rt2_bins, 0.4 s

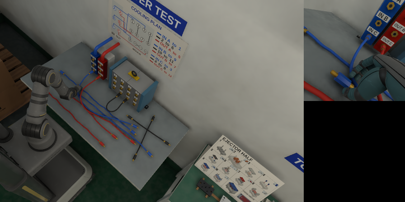R 435 177 15, 5 27 -96, 100 5 7, 24, tips 13 21 104, 18 56 104, 3 60 105. Base. Camera -60 -570 1392, 50 19 -84, 61 -77 19

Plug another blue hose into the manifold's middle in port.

0 128 127 144 128 128 124 170 128 128 128 128 130 129 128 127 127 128 128 128
